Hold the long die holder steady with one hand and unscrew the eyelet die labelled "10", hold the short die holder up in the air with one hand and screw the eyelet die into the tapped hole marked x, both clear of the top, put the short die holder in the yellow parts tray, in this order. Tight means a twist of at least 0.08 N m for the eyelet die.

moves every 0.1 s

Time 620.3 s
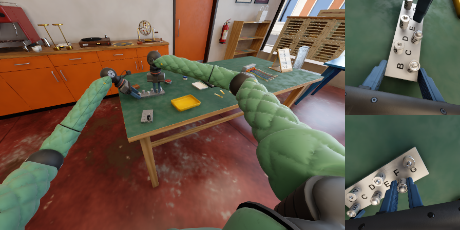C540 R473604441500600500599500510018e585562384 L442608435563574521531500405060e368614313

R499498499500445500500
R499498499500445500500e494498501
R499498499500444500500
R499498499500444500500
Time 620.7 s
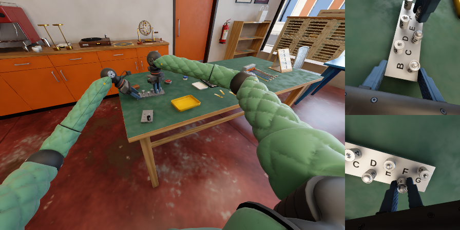C540 R473604441500600500560500580018e585560384 L441608435563574521531500405060e368614313

R499498499500445500500
R499498499500446500500
R499498498500444500500
R499498498500444500500
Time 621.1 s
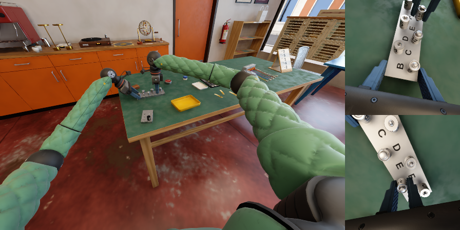C540 R473604441500600500482500598018e585559384 L441608435563574521531500405060e368614313

R499498498500445500500
R499498498500445500500
R499498498499443500500
R499498498500444500500
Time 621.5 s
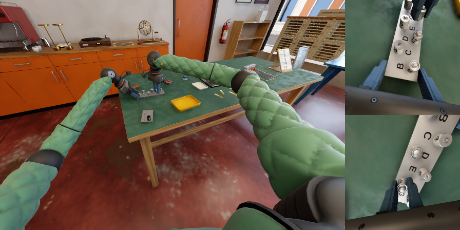C540 R473604441500600500415500553018e586558384 L441608435563575521531500405060e368614313

R499498498500445500500
R499497498500446500500
R499497498500445500500
R500496498500444500500
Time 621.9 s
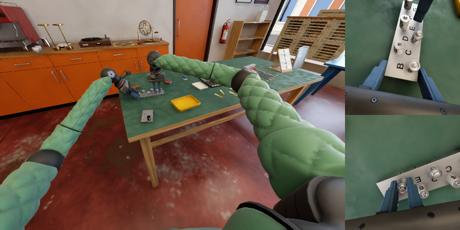C540 R472604441500600500404500474018e586558384 L441608435563574521531500405060e368614313

R500496498500449500500
R500497498500467500500
R500498499
hold
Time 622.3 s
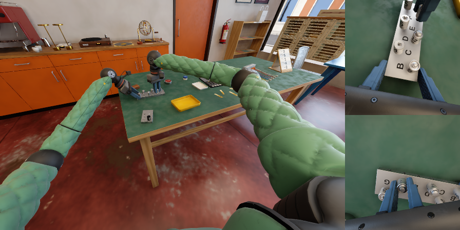C540 R473603441500600500427500431018e586557384 L442608435563574521531500405060e368614313

R500498499500500499500
hold
R499498499500500500500
L500498499500500500540
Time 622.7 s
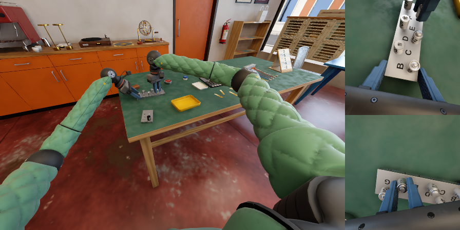C540 R473603441500600500428500431018e586557384 L442608435563574521531500405060e368614313

L500498499500500500540
L500498499500500500540
L499499499500500500527
hold
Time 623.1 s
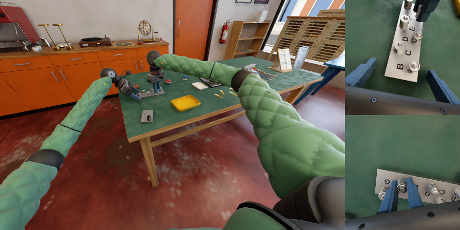C540 R472603441500600500427500431018e586557384 L441608435563575521531500405101e368614313

hold
R500497498
R500492498 L499495498
R500486499 L498490498
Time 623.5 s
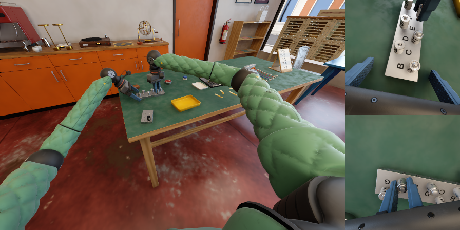C540 R473603441500600500427500431018e586557384 L441608435563575521531500405110e368614313

R500477498500502500500 L496484497
R501471495500505500500 L494480495
R503468491500511500500e498487501 L494478491501500499500e500495504
R506469487500517500500 L497477487501501498500e498498501
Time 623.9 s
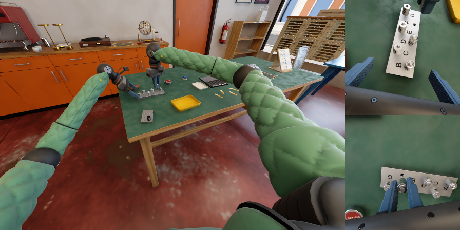C540 R473592439500600500422500437018e587552384 L439600433564574521531500405110e366611313

R508472483500523500500 L500479481500502498500e497501498
R509480480500527500500 L502483476500503497500
R510482478500529500500 L506489470501504496500
R510483478500530500500 L509493465501505495500
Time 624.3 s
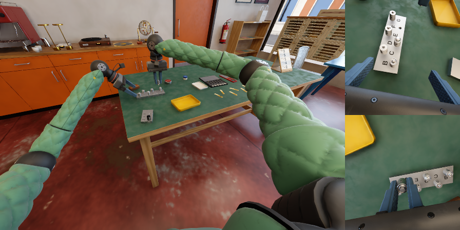C540 R477582432500600500404500472018e592547383 L440593424568571519528500404110e362613309

R510483478499530500500 L512496463501506494500
R510483477499531500500 L513498461500506494500
R511483478500531500500 L514498461501506494500
R511482478500531500500e509492497 L514499460501506494500e501524482
